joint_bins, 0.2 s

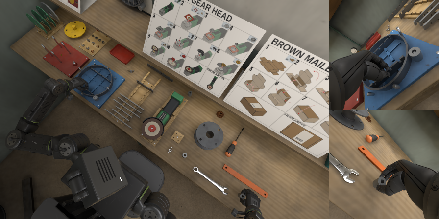R joints 119 121 -108 108 89 -65 -17, 330 -552 53, 0 0 -100, 100 8 0, 17, tips 14 23 104, 20 54 105, 5 52 105, -8 36 47, -18 35 42. L joints 118 126 -110 122 81 -62 -7, 324 499 50, 5 2 -100, -100 7 -5, 0, tips 13 -34 104, 21 -45 105, 5 -45 105, -9 -36 47, -18 -35 43. Torso joints 612. Base. Camera 190 -158 1013, 29 18 -94, 57 -82 2

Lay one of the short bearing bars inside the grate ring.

128 128 128 128 128 128 128 7 128 128 128 128 128 128 128 128 128 128 128 128 128 128 128 127 129 125 128 126 131 128 0 128 128 128 128 128 128 128 128 128 128 128 128 128 128 128 128 128 128 128
